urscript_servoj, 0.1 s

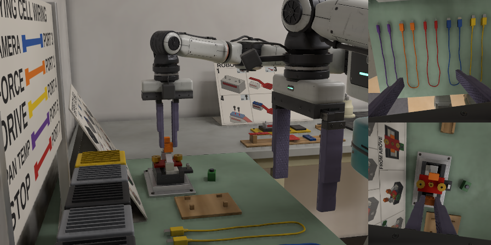R joints 90 37 -81 74 87 -99 122, 560 -249 125, 0 0 -100, -100 -8 0, 23. L joints 103 58 -84 120 -76 101 -107, 373 240 181, 0 0 -100, 17 -99 0, 128. Torso joints 331. Base. Camera 596 852 420, -7 -97 -21, -100 8 -2
servoj([1.5707, 0.6413, -1.4085, 1.2864, 1.5245, -1.7270, 2.1286]) # right
rq_move(210) # right
servoj([1.7959, 1.0193, -1.4678, 2.0969, -1.3181, 1.7603, -1.8624]) # left
rq_move(0) # left
set_torso([0.331])
set_base([0.000, 0.000, 0.0000])

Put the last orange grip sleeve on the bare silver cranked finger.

servoj([1.5705, 0.6416, -1.4076, 1.2873, 1.5241, -1.7276, 2.1346]) # right
rq_move(186) # right
set_base([0.000, 0.000, 0.0002])
